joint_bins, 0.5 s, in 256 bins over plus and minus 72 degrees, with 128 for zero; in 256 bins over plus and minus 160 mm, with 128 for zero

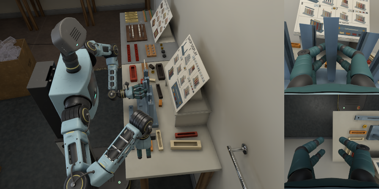R joints 17 79 1 131 93 -110 -47, 341 -330 311, 0 0 -100, -1 100 0, 36, tips 19 -26 131, 19 26 131, -19 26 131, -19 -26 131. L joints 40 52 -115 117 -69 -96 -142, 397 192 151, 100 0 8, -1 -99 11, 14, tips 19 14 129, 19 -16 129, -19 -15 130, -19 15 130. Torso joints 780. Base. Camera 327 -800 1180, 3 68 -73, 100 -9 -4

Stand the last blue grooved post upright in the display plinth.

128 128 128 128 128 128 128 83 128 128 128 128 128 128 128 128 128 128 128 128 130 126 130 130 137 132 115 0 128 128 128 128 128 128 128 128 128 128 128 128 128 128 128 128
